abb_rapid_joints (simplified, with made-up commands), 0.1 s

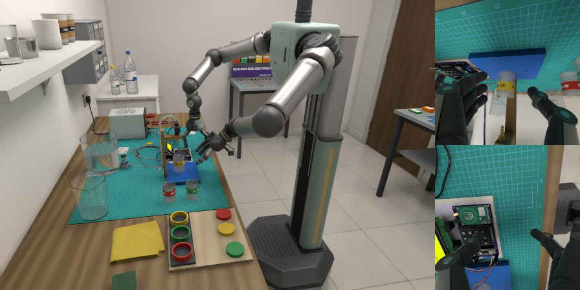R joints 70 36 -99 92 -70 -17 -35, 490 -185 57, 0 0 -100, -100 1 0, 79, tips 0 -50 145, 23 102 129, 0 48 146, -23 102 130. L joints 56 35 -111 115 10 -68 -2, 489 38 97, 69 -18 -70, 24 97 -1, 69, tips 0 44 145, 23 -42 147, 0 -43 147, -23 -43 146. Torso joints 812. Base. Camera 613 1211 710, -16 -89 -42, -99 17 1
T_ROB_R: MoveAbsJ [70.2,35.6,-98.7,92.1,-69.8,-16.7,-34.6], v10, fine, tool0;
T_ROB_R: g_MoveTo 79.5;
T_ROB_R: Set_thumb [0.0,-49.6,145.1];
T_ROB_R: Set_index [23.0,102.4,129.3];
T_ROB_R: Set_middle [0.0,47.6,146.4];
T_ROB_R: Set_ring [-23.0,102.3,129.5];
T_ROB_L: MoveAbsJ [56.2,35.2,-110.9,115.0,10.2,-67.9,-2.3], v10, fine, tool0;
T_ROB_L: g_MoveTo 69.1;
T_ROB_L: Set_thumb [0.0,44.1,145.1];
T_ROB_L: Set_index [23.0,-42.4,146.5];
T_ROB_L: Set_middle [0.0,-42.6,146.8];
T_ROB_L: Set_ring [-23.0,-42.5,146.4];
Set_torso [812.1];
Set_base [0.0,0.0,0.0];

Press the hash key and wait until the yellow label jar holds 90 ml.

T_ROB_R: MoveAbsJ [69.8,35.4,-98.9,91.6,-69.4,-16.9,-34.9], v20, fine, tool0;
T_ROB_R: g_MoveTo 79.9;
T_ROB_R: Set_thumb [0.0,-49.8,145.1];
T_ROB_R: Set_middle [0.0,48.0,146.4];
T_ROB_R: Set_ring [-23.0,102.3,129.8];
T_ROB_L: g_MoveTo 69.6;
T_ROB_L: Set_index [23.0,-42.5,146.5];
T_ROB_L: Set_middle [0.0,-43.4,146.8];
T_ROB_L: Set_ring [-23.0,-42.9,146.4];
Set_base [0.0,0.1,0.0];
